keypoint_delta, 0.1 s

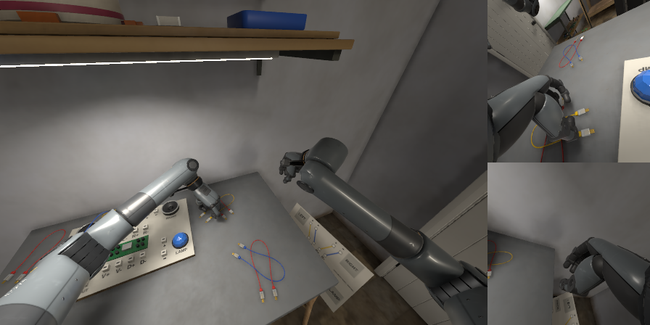R 151 390 454, -17 98 13, 0 -13 99, 22, tips 17 27 124, 25 66 125, 6 66 124, -13 40 66. L -142 580 431, 1 100 1, -92 0 40, 16, tips 17 -23 108, 26 -68 109, 6 -44 75, -13 -41 67. Base. Head 0 36. Camera 1473, 0 59 81, 100 0 0

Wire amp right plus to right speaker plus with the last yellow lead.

R500500500500500495500499504t500500500i500501500m500500500r500500500 L501511499502500499494501502t500497500i500501500m500500500r500500500 B500500500
